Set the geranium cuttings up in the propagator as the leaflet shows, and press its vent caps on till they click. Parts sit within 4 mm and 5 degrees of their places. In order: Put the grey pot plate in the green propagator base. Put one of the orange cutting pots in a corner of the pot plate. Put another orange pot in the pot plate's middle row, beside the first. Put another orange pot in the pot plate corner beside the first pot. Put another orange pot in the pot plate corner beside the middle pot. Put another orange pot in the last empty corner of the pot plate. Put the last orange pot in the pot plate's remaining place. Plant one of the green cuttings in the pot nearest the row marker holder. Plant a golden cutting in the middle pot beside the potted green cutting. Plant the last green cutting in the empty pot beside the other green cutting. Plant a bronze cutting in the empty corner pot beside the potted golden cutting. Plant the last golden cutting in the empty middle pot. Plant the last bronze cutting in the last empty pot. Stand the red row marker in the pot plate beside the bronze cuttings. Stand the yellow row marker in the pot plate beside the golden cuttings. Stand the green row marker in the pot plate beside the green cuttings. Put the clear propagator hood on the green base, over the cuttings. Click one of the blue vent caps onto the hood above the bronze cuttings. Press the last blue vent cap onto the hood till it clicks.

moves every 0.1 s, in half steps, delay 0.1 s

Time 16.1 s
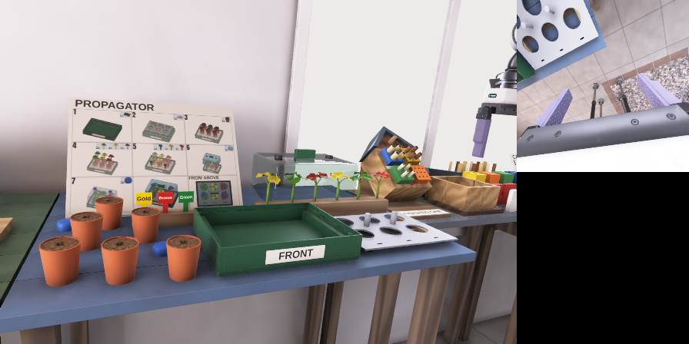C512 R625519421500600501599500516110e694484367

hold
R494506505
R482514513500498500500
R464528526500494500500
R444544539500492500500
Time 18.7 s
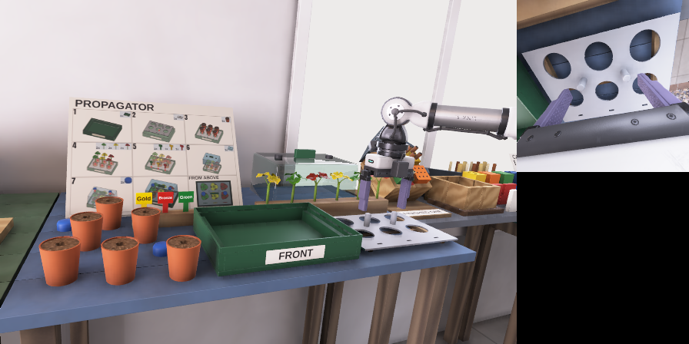C512 R582561454500600500593500537110e655504401

R499542499500500500460
R500524500500500500460
R501510501500500500460
hold
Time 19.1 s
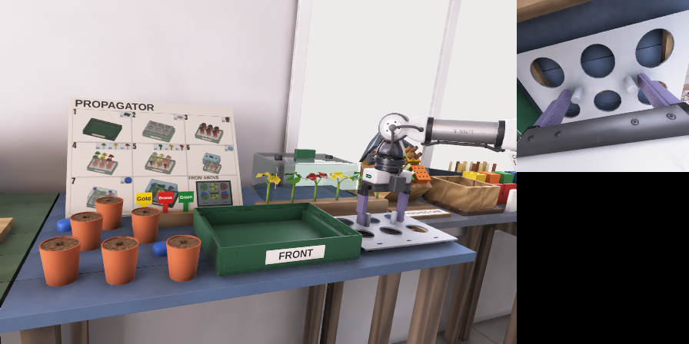C512 R582568454500600500593500537110e656508402

R500500500
R500500500500500500460
R500500500500500500490
R500500500500500500490
R500500500500500500490
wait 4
R500484500
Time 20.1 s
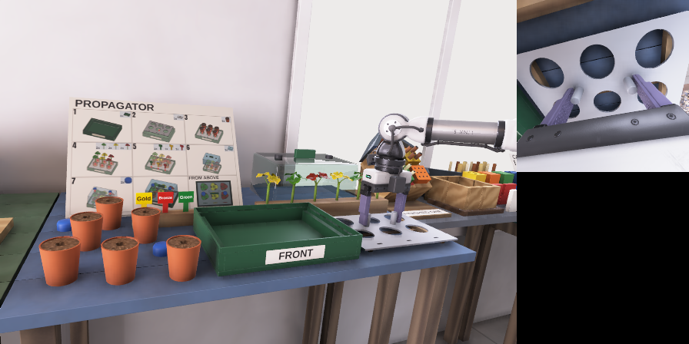C512 R582568454500600500593500537095e656508402

R497466500
R489436497
R476416492
R450416480
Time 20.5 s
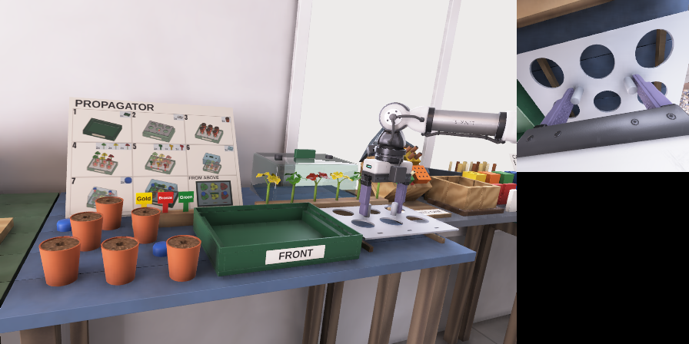C512 R580560453500600500593500537095e655505402

R425436470
R406466463
R399488461
R396504458
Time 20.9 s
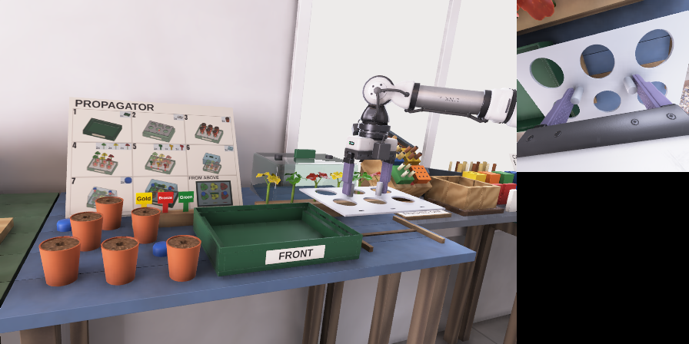C512 R565549447500600500593500537095e645498403

R395510457
R395512457500498500500
R395510457
R399508459
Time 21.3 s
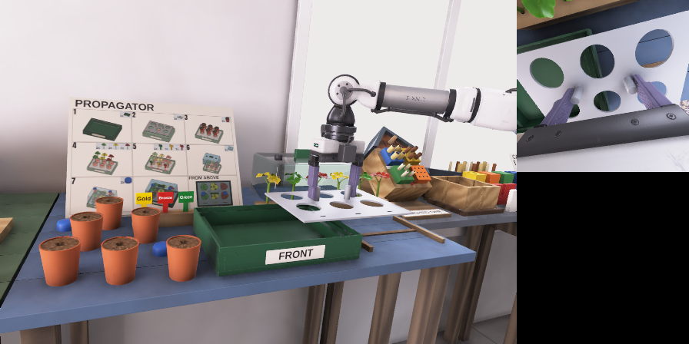C512 R544551439500600500593500538095e629499405

R407508462
R428508470
R452504482
R476500492
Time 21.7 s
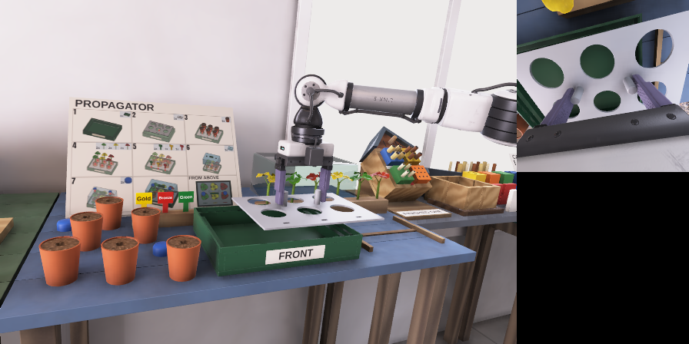C512 R527553432500600500593500538095e613500404

R492498497500500500500
R500500500
hold
hold
R490500495
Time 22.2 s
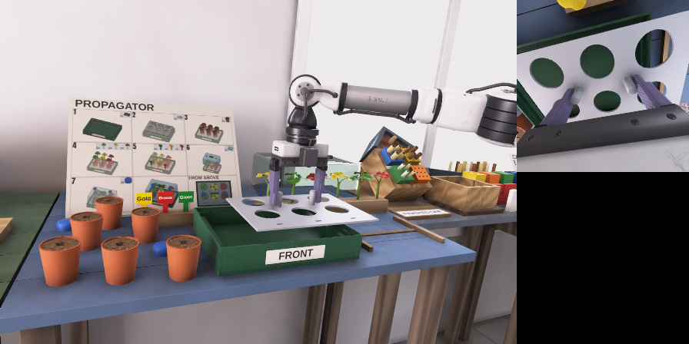C512 R525553431500600500593500538095e611500404

R476502492
R453504483
R439508477
R442516477
